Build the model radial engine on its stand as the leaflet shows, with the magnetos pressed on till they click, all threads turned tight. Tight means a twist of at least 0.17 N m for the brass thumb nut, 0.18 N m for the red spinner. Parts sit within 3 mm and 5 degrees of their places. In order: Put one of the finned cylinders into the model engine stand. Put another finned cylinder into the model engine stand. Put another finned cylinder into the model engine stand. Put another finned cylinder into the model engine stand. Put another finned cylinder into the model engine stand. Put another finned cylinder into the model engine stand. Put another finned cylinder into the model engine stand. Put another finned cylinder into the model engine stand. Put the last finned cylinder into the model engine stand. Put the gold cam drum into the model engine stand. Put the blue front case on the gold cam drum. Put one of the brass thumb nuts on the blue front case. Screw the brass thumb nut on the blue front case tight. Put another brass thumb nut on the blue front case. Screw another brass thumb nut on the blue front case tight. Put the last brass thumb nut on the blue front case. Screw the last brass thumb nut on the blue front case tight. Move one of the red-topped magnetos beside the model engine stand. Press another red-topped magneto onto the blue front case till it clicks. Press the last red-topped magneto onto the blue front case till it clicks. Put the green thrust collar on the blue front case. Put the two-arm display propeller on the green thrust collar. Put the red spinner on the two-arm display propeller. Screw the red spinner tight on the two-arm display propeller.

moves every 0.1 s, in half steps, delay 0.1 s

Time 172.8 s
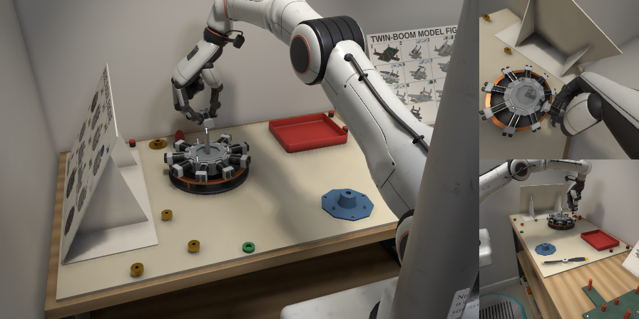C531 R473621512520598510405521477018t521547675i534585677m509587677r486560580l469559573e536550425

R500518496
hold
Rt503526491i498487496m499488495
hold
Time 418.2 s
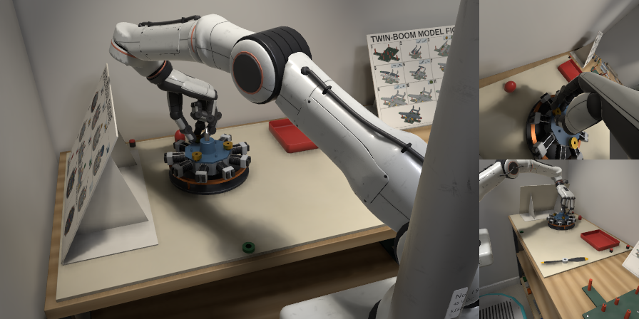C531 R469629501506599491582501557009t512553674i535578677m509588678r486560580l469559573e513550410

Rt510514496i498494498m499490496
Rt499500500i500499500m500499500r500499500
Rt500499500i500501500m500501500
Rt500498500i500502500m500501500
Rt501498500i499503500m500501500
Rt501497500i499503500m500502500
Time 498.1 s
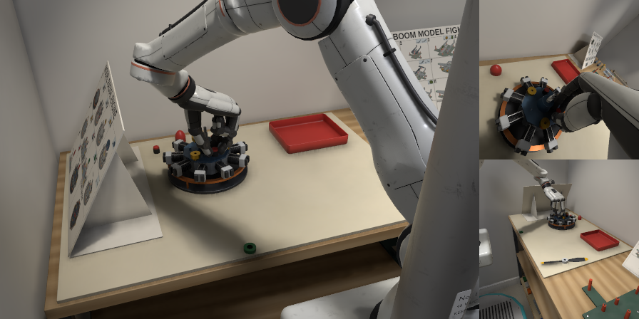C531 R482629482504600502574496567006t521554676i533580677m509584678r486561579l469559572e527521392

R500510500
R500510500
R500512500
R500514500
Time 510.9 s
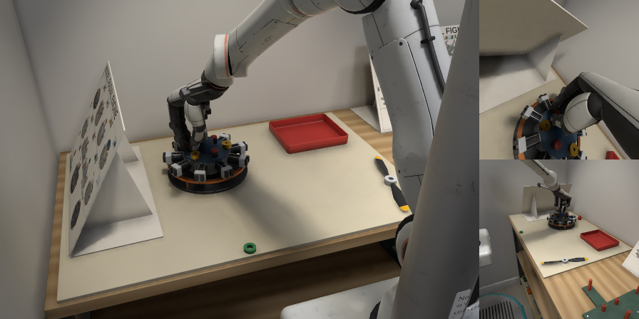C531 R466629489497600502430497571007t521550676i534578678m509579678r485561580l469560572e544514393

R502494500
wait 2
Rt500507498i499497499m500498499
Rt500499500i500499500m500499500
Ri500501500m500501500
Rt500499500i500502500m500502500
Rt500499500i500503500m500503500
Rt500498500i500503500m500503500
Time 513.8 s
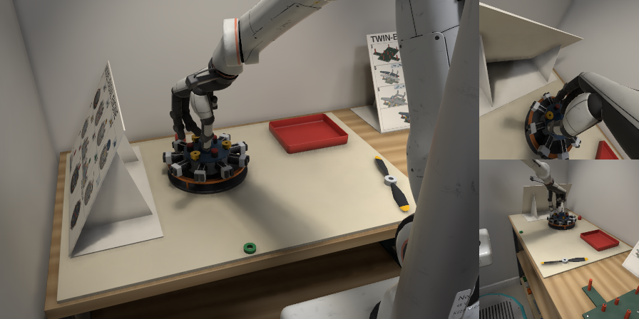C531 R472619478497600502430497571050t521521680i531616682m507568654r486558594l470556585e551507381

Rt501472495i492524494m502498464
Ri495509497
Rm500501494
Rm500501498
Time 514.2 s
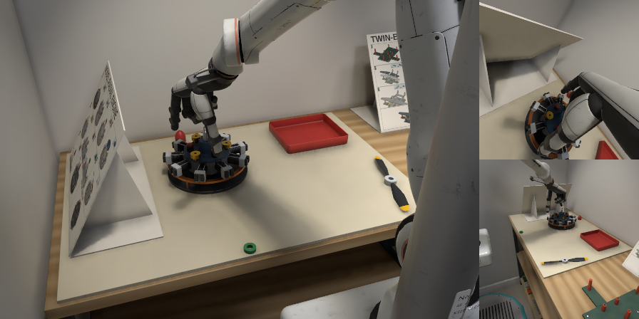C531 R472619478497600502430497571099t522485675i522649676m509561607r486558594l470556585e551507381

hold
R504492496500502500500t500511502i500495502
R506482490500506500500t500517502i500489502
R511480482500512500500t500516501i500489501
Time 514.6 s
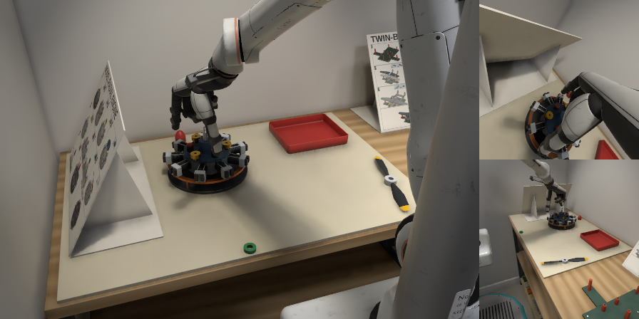C531 R472618478497600502431497572092t522490676i522645677m509562605r486558594l470556585e551507380

R513488477498516502500t500510500i500490500
R515498471498518502500t499510500i499489500
R517504469498520500500t499512500i499487500
R517508469498522500500t500512500i500488500
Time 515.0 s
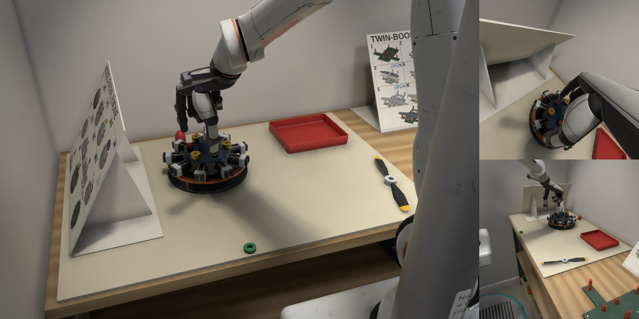C531 R475616473497600501441497581068t521507677i521629678m509562605r486558594l470556585e554505375

R515510469500522500500t500509500i500489500
R515512469500522500500t500508498i500488496
R515510469498522502500t500508493i500488490
R520512467498524502500t500509486i501488483
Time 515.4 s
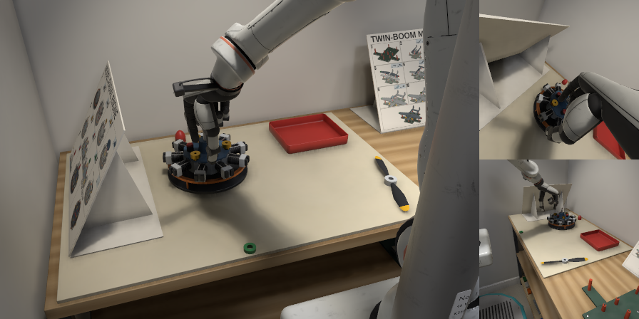C531 R478619466496600502455497589046t521520676i521612676m509562605r486558594l470556585e556503369

R522516461498526502500t501508485i503489483
R522518455498530502500t500503493i502490489
R524520449498536502500t501505491i501497496
R531522441498542502500t501506493i500497499
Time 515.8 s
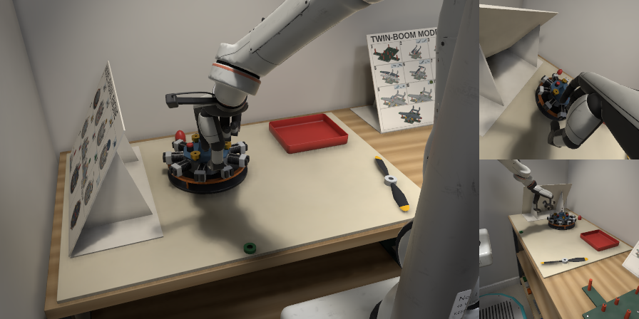C531 R483622457495600502476497597030t522529662i524598657m509562605r486558594l470556585e559502364

R535528434498548502500t501504494i500498500
R535530428500552504500t501502498
R535532428500552504500t500502500
R537532428498552502500t500502500
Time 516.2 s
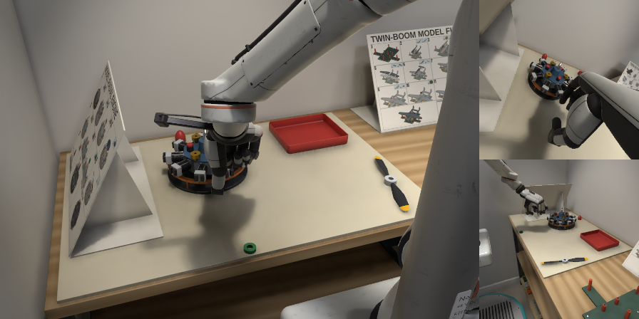C531 R490628443492600505513496599024t523534655i524596657m509562605r486558594l470556585e561501359

R537532428498552502500t500502500i500499500
R537532426498550502500t501504499i501496499m500500498r500500498l500500498
R535530428498548502500t500501500i500499500m500499500r500499500l500499500
R533528433496546502500t501501500m500500501
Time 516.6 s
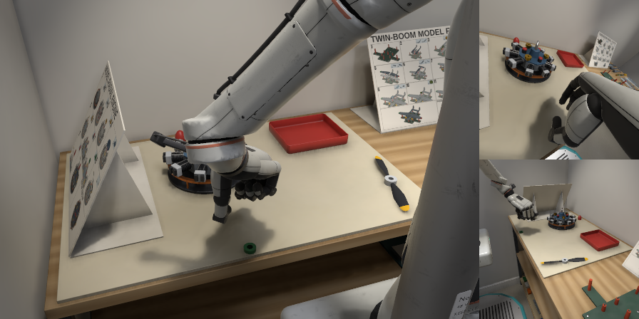C531 R498634428492599510549495587019t524537654i524594656m509562604r486557593l470556584e559501358

R529526443496540502500m500500501r500500501l501500501
R524522451498534502500i500501500
R520518459498528502500
R518514467496522500500
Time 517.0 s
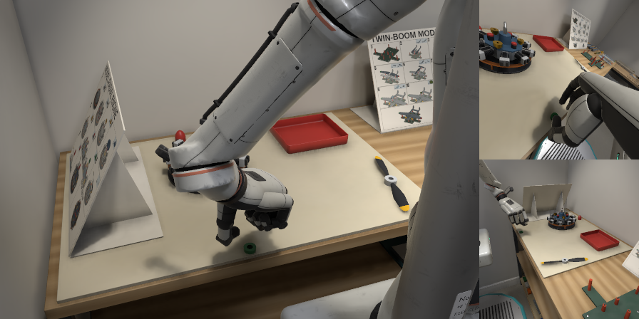C531 R503639416493599514572495570020t524538654i524595657m509562605r486557594l470555584e555502358

R513512477496516500500
R509506484498510500500
R504502492
hold
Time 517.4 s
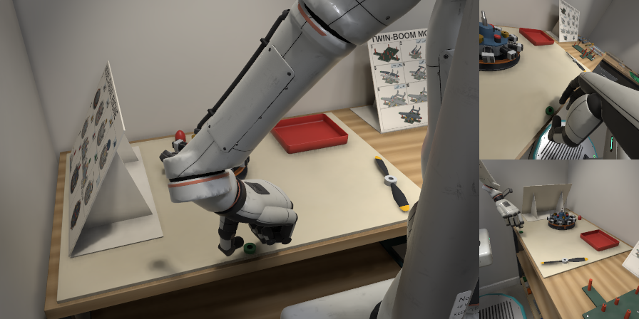C531 R506641412494599514579496562020t524538654i524595657m509562605r486557594l470555584e552502358

hold
R502500500498500500500
R502506508
R501518522
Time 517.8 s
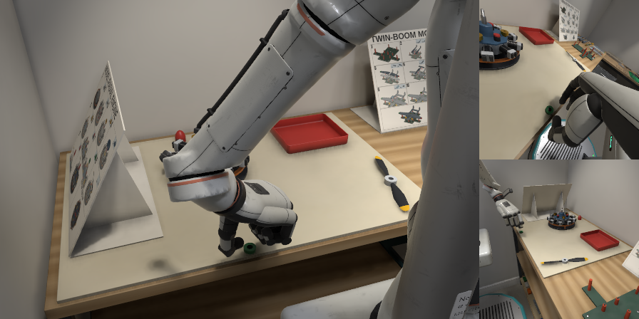C531 R506641412494599513579496562020t524538654i524595657m509562605r486557594l470555584e552502358

R499530526
R501536518
R502534510
R502526502
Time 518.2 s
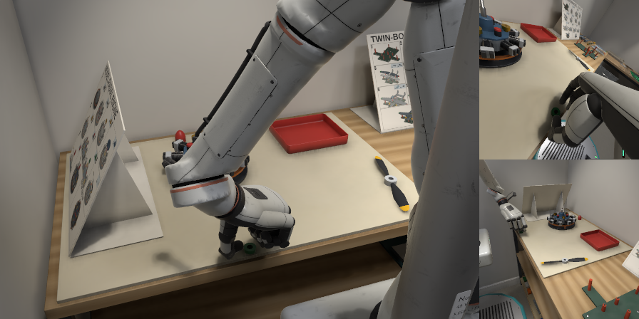C531 R505648416495599513579496562020t524538654i524595657m509562605r486557594l470555584e546504362

R502516500
hold
hold
hold
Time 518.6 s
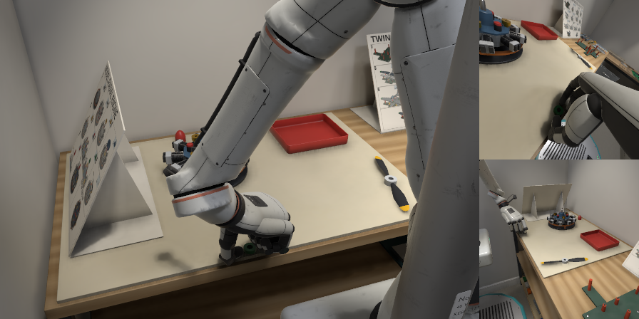C531 R505651417494599513579496562020t524538654i524595657m509562605r486557594l470555584e542505363

hold
hold
R502500500
R502500502
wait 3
Rt500505500i500495500
hold
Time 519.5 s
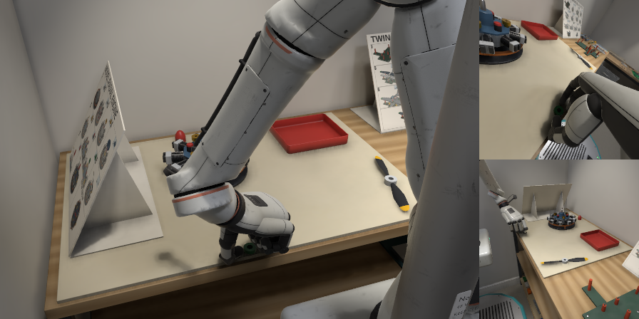C531 R505651417494599513579496562020t524538654i524595657m509562605r486557594l470555584e542505363

Ri501495500
Rt500502500i501495500
Ri501495500
Rt500502500i500495500
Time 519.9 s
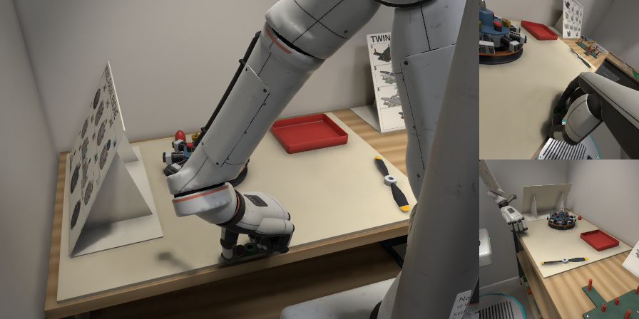C531 R505651417494599513579496562012t524543654i525590657m509562605r486557594l470555584e542505363

Rt500503500i500495500
Rt500504500i500495500
Rt500499500i500499499
Rt500501499i500497498m500500499r500500498l500500499
Rt500503498i501496497m500499495r500500496l500500496
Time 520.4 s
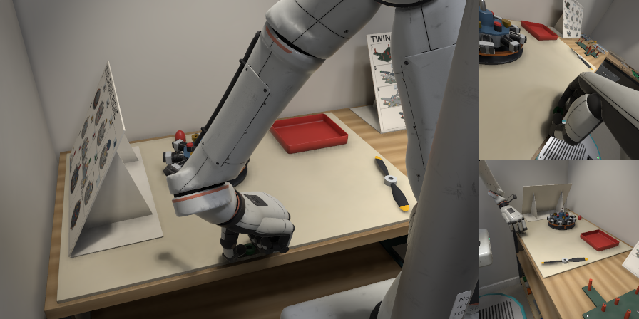C531 R505651417494599513579496562007t524545655i525585657m509562605r486557594l470555584e542505363

Rr500500496l501500496
R502494500t500504499m500500495r500500496l501501496
R502486500i500496499m500500495r500500496l501501496
R502476500r500500496
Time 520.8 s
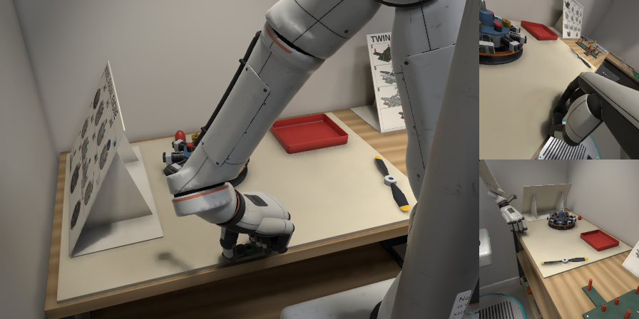C531 R505651417494599513579496562007t524544654i526584656m509561600r486557590l470556580e543505363

R500468504m500500496r500501496l500501497
R497462516500496500500m500501496r500501496l500501497
R493462530500490500500
R486464543500486500500m500501497r500501497l500501498
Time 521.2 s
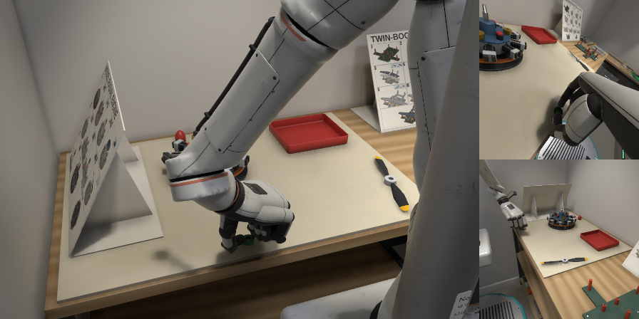C531 R505644418494599513578496563007t524545655i525584657m509561594r486558585l470557576e548504361

R481466555500484500500
R477464567502480500500m500501499r499502499
R474464575502476500500
R472464581502474500500
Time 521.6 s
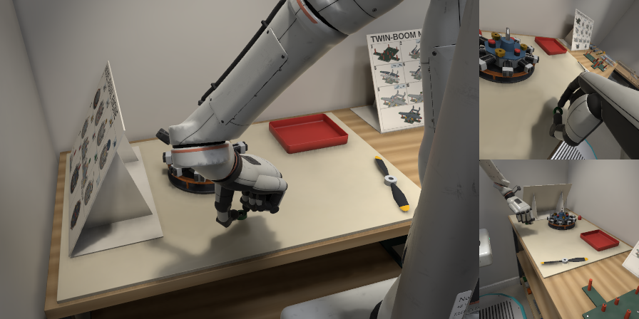C531 R500637430493599511569497572007t524545655i525584657m509562591r486559582l469558574e552503362

R470460589502474502500
R470460589502474502500
R470460589504472500500
R470460591504472500500
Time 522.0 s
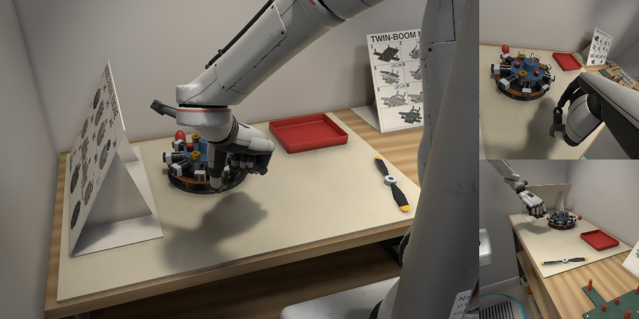C531 R493629448490599508553498585008t524545655i525584657m509563591r485559582l469558574e553503365

R470460589502472502500
R470458589502472502500
R470458589504472502500
R468460587504472502500
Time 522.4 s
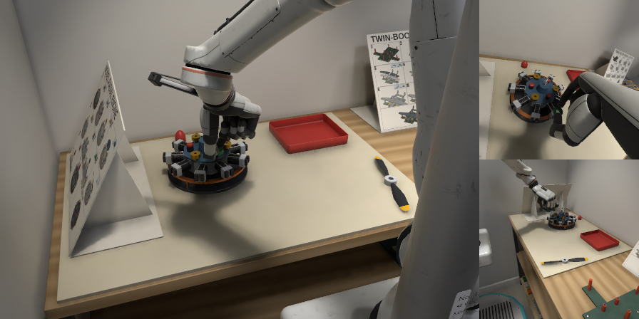C531 R486621468489599505534499594008t524545655i525584657m509563591r485559582l469558574e551504370

R470464581504476502500
R477476569504480502500
R481492557502482502500
R488508537502488502500
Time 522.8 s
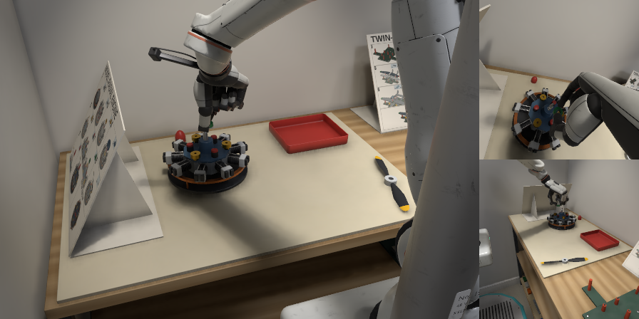C531 R479614486487599504515498599008t524545655i525584657m509563591r485559582l469558574e548507378

R493518516
R498518504502498502500
hold
R502500498502500502500
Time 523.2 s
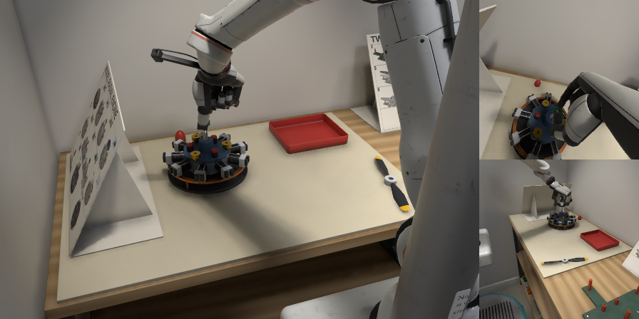C531 R477617491487599503509498600008t524545655i525584657m509563591r485559582l469558574e546509383

hold
hold
R502500502494500496500t501505498r500501499
R500500506490500492500
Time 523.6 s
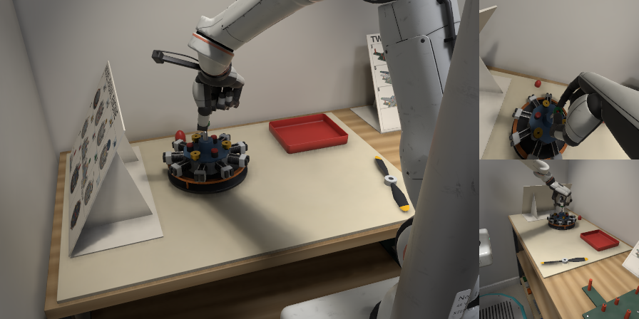C531 R477617491486599504509498600008t524545655i525584657m509563591r485559582l469558574e546509383

R500502504492500496500
R500506498
R502510498500500500500
R502514498
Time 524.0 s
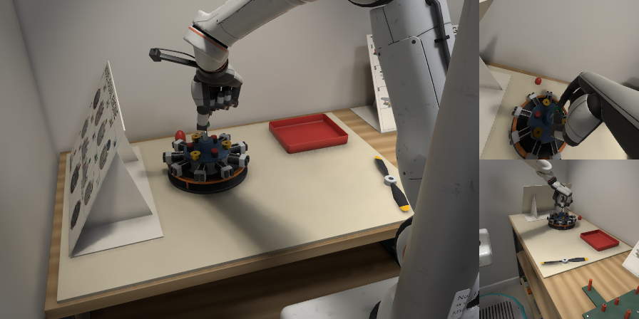C531 R477618492490599498509503600007t524545655i525584657m509563591r486560582l469558574e544510385

R502514498
R504512498
R502508498
R502508498
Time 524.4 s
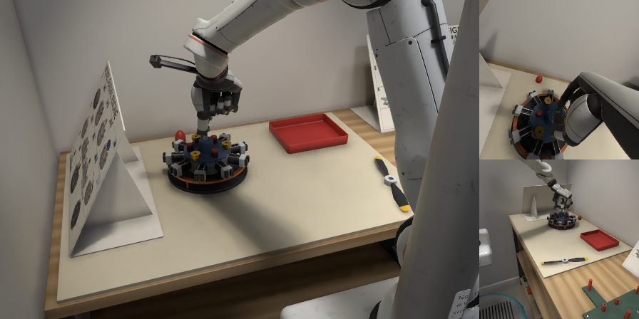C531 R477622492490599498509503600007t524545655i525584657m509563591r486560582l469558574e543511386

R502508500
R502510500
R502512500
R502514500
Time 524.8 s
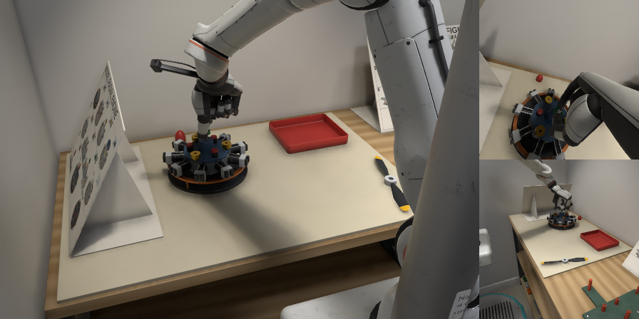C531 R477624492490599498509502600008t524544655i525584657m509563591r486560582l469558574e543512387

R502512500
R502508498
hold
hold
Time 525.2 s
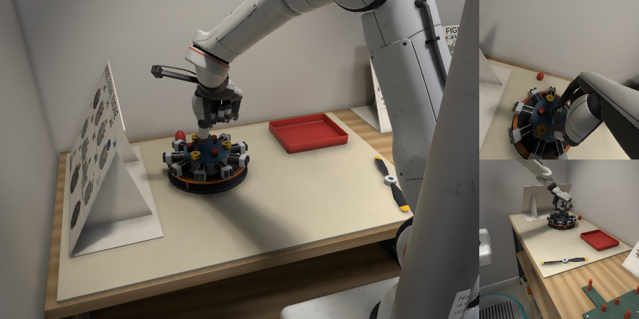C531 R477627492490599499509502600008t524544655i525584657m509563591r486560582l469558574e542512388

hold
Rt500502499i500499499
Rt500499500i500499500
Ri500501500
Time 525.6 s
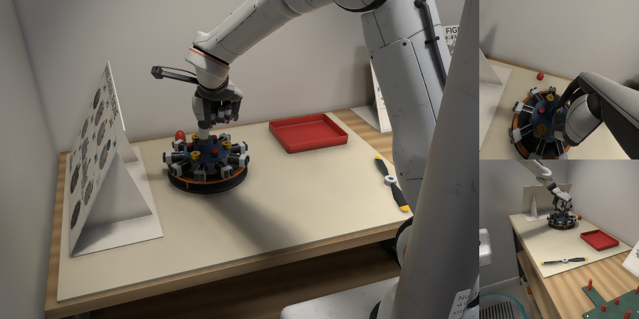C531 R477627492490599499509502600008t524544655i525584657m509563591r486560582l469558574e542512388

Rt500498500i500502500
Rt500497500i499506500m500500502r500499502l500499502
Rt500492500i499511500m500499507r500500504
Rt500495500m500500509r500500506l501496505
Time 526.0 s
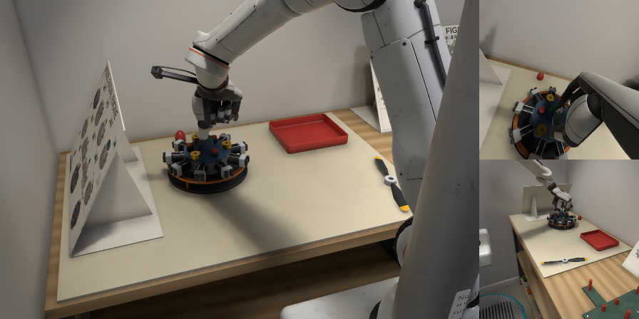C531 R477627492490599499509502600012t524542655i525588657m509563593r486559583l469558575e542512388

Rt500498500m500500509r500500505l501498507
Rm500500507r500500505
Rl500501504
R502488500r500500503l501500503
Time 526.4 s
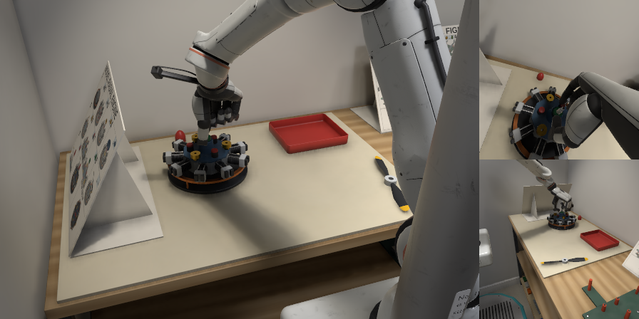C531 R477627492490599499509502600019t524538655i524595657m509562604r486560590l469555582e542512388

R502470500r500499502
R506450498
R510438496r500499501
R524444495r500499501
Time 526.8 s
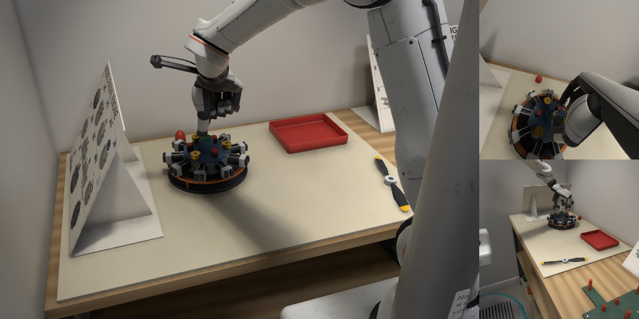C531 R477620492490599499509502600019t524538655i524595657m509562605r486559592l470555584e544511386

R544464492r500499501
R555482489498500500500r500499501
R551492490r500499501
R534496494
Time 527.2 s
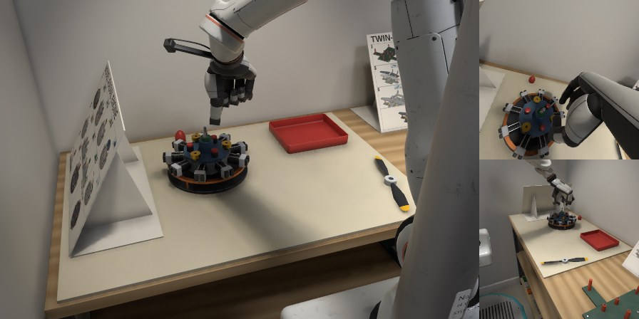C531 R486613490489599498509503600019t524538655i524595657m509562605r486558593l470555584e550507381

R516498497
hold
hold
hold
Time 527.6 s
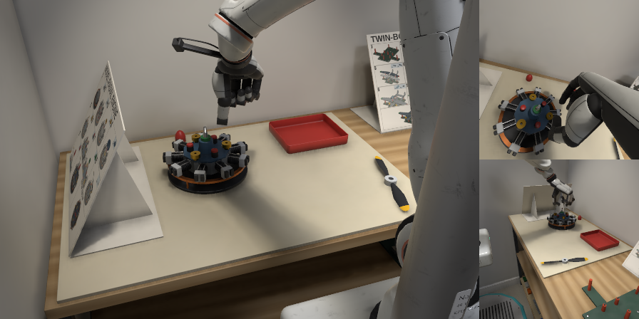C531 R489612490490599498509503600019t524538655i524595657m509562605r486557594l470555584e552506379

hold
R502498496
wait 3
Rt500499502i499501503m499500502
Rt500491511i499512513m499501517
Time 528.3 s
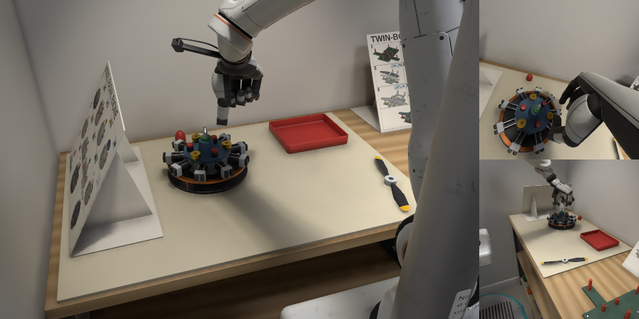C531 R489612489490599498509503600019t524538655i524595657m509562605r486557594l470555584e552506379

Rt499472521i501532521m498516546
Rt500461519i506544516m497558565
Rt498460509i506537505m500575553
Rt498474500i507519498m501560523
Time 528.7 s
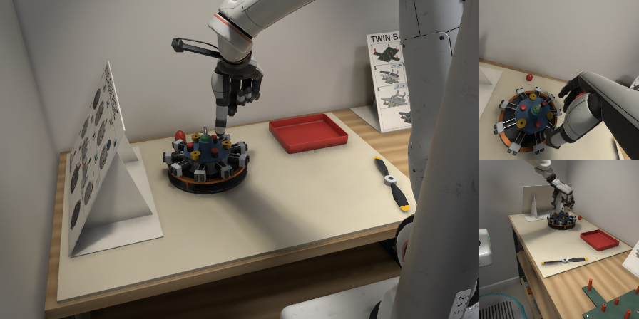C531 R489613489490599498509503600091t524504677i527637679m506597667r486557594l470555584e552506379

Rt498488498i506506498m503535503
Rt499495498m502516499
Ri502501500
Rt500498500
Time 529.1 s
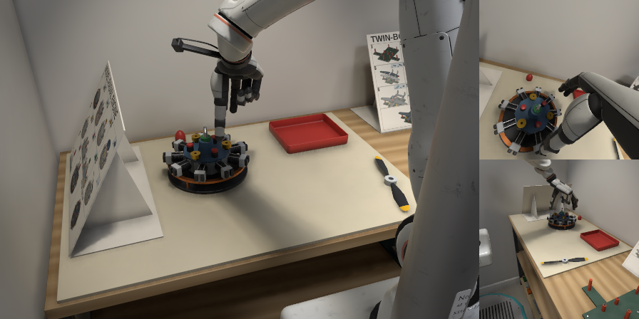C531 R489612489490599498509503600136t521486675i534648677m509648678r486557594l470555584e552506379

R512500497500504500500t500510501i500490501m500493500
R534504494500514500500t500516502i500484501m500488500
R557510489500522498500t500516501i500486500m500488500
R577516484500530498500t500512500i500488500m500488500
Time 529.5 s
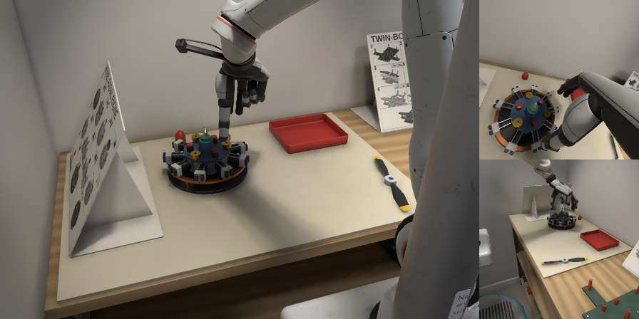C531 R494613489490599499517503599119t521497677i534635678m509639678r486557594l470555584e553506378

R593520482500538496500t500512500i500487500m500488500
R609524479500546496500t500514500i500486500m500488500
R617526477498550496500t500513500i500487500m500488500
R619526478496550494500t500510500i500487500m500488500
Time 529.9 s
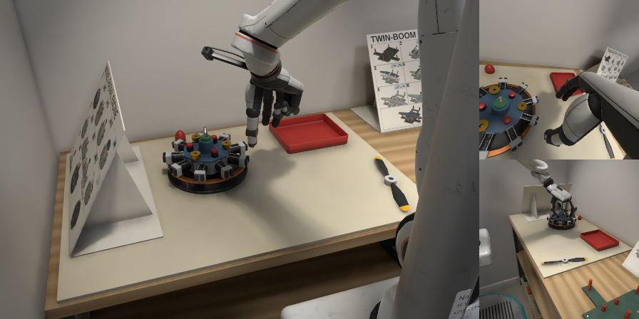C531 R515618485491600502545502589087t521513677i534619678m509625678r486557594l470555584e556504374

R619526478496550494500t500509500i500488500m500488500
R621526478498550494500t500509500i500488500m500488500
R619526478496550494500t500509500i500488500m500488500
R619528478496550494500t500509500i500490500m500488500
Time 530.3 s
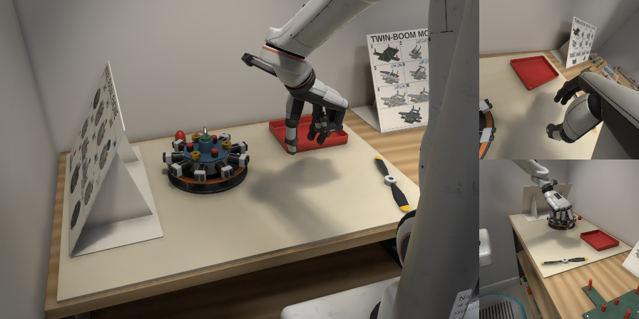C531 R541624480495600503575502566060t521525677i534603678m509609678r486557594l470555584e560503373

R621528480496552494500t500509500i500496500m500489500
R617526479496550494500t500508500i500498500m500495500
R611526481494546496500t500503500m500496500
R599524483496542496500m500499500
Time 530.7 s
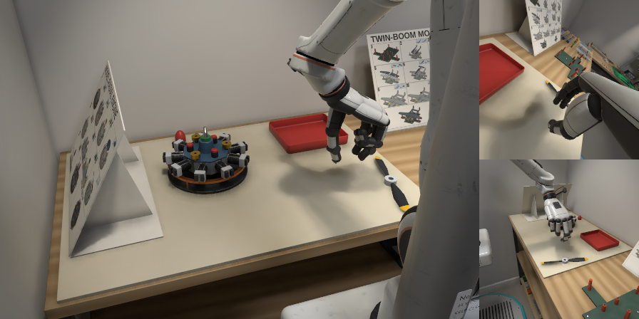C531 R567630475498600501594502533040t521535677i534596678m509598678r486557594l470555584e562504377

R583518484496536496500t500507498i499496499m500495499r500500498l500501498
R569514487496528496500t500502500i500499500m500499500r500499500l500501500
R554512491498522498500t500507499i500497500m500497499r500500498l500500499
R538508492498516498500t500498501i500502501m500502501r500500501l500500501
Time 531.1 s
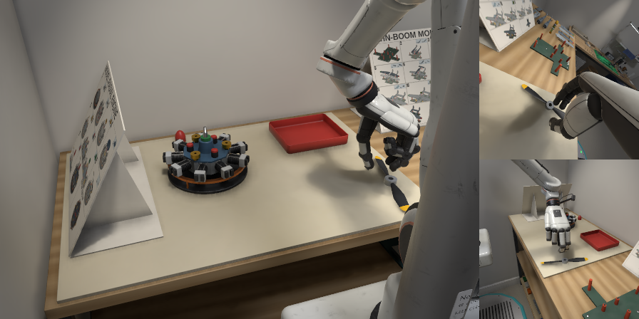C531 R584634472499600499600501509034t521539676i533594678m509594677r486557593l470556584e564506383

R524504495498512498500
R512502499i500502500
R502500498
hold
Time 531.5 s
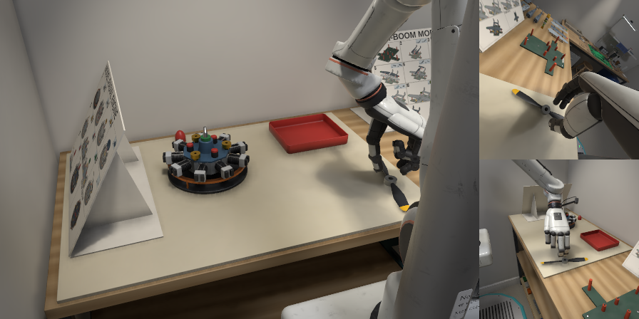C531 R588635472499600498600501502036t521538677i533595678m509596678r486557594l469556584e565507385

hold
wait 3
R500500500
hold
hold
